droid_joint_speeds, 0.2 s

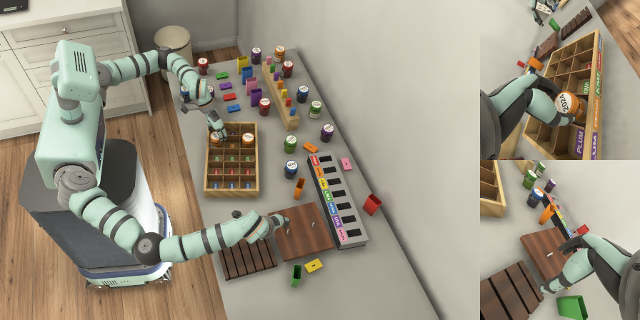R joints 78 64 -48 59 116 -77 0, 674 -358 983, 0 0 -100, 87 50 0, 72, tips 12 -3 105, 18 81 105, 3 82 105. L joints 70 52 -48 110 92 -80 41, 517 75 937, 0 -1 -100, -64 77 0, 39, tips 13 -13 104, 17 -66 105, 3 -64 105. Torso joints 199. Base. Camera 520 -878 2158, 5 56 -82, 100 -9 0

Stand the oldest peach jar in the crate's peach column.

[0.00, 0.00, 0.00, 0.00, 0.00, 0.00, 0.00, 0.11, 0.000, 0.000, 0.000, 0.000, 0.000, 0.000, 0.000, 0.000, 0.000, -0.08, -0.03, -0.02, -0.01, -0.10, 0.06, -0.04, 0.69, 0.000, 0.000, 0.000, 0.000, 0.000, 0.000, 0.000, 0.000, 0.000, 0.000, 0.000, 0.000, 0.00]
